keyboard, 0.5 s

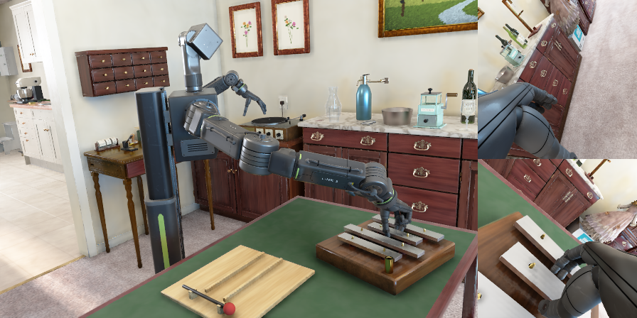R 390 504 1023, 5 100 -2, 81 -3 59, 38, tips 13 14 104, 20 64 105, 6 65 106, -8 34 52, -18 33 47. L 55 287 1953, 0 100 0, -100 0 -9, 81, tips 13 10 103, 18 -89 104, 3 -90 105, -11 -90 102, -24 -88 86. Base. Camera 568, -2 25 97, 100 7 0

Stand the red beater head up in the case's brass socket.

R> a26 r44 s15 k1 e6 j1 ring 0 -1 3 little 1 -1 3
